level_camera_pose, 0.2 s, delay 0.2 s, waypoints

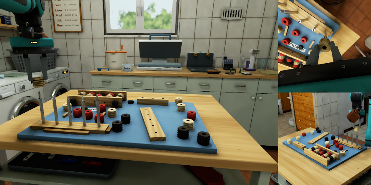R -330 102 566, 0 100 0, -78 0 -62, 31. Camera 1180, 0 26 96, 100 0 0
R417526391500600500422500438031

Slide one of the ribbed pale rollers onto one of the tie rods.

R417528390500600500421500438000
